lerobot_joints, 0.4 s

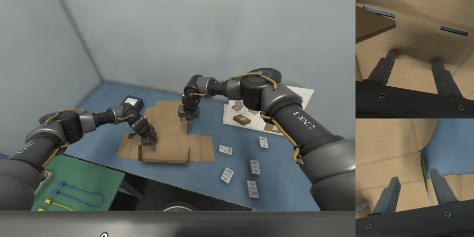R joints 82 2 -113 64 -58 -6 -24, 615 -53 113, 19 6 -98, -3 -100 -7, 50. L joints 61 25 -91 77 -59 -12 43, 508 141 17, -1 -26 -97, 100 -4 0, 60. Torso joints 862. Base. Head 0 52. Camera 121 0 751, 62 0 -79, 0 -100 0
{"right_j1.pos": 82.3, "right_j2.pos": 2.4, "right_j3.pos": -112.7, "right_j4.pos": 64.1, "right_j5.pos": -58.1, "right_j6.pos": -5.5, "right_j7.pos": -24.0, "right_grip.pos": 45, "left_j1.pos": 60.7, "left_j2.pos": 24.6, "left_j3.pos": -91.0, "left_j4.pos": 76.8, "left_j5.pos": -59.2, "left_j6.pos": -11.8, "left_j7.pos": 42.7, "left_grip.pos": 54, "t1.pos": 861.9, "forward.pos": 0.0, "left.pos": 0.0, "turn_left.pos": 0.0, "pan.pos": 0.1, "tilt.pos": 52.0}

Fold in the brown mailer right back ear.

{"right_j1.pos": 78.0, "right_j2.pos": -0.8, "right_j3.pos": -116.8, "right_j4.pos": 56.1, "right_j5.pos": -54.6, "right_j6.pos": -9.2, "right_j7.pos": -27.1, "right_grip.pos": 45, "left_j1.pos": 59.7, "left_j2.pos": 24.0, "left_j3.pos": -91.5, "left_j4.pos": 75.0, "left_j5.pos": -57.8, "left_j6.pos": -11.6, "left_j7.pos": 41.3, "left_grip.pos": 55, "t1.pos": 861.0, "forward.pos": 0.0, "left.pos": 0.0, "turn_left.pos": 0.0, "pan.pos": 0.1, "tilt.pos": 51.9}
